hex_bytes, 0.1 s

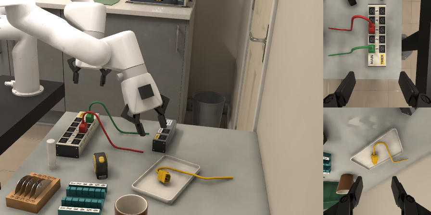R 0 547 1076, 36 87 -33, 86 -18 47, 62. L -233 545 1396, -5 92 -39, -99 0 13, 89. Camera 711, 2 41 91, 100 -5 0

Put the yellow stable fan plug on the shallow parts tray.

8008008008008008004CB800800800800800800000
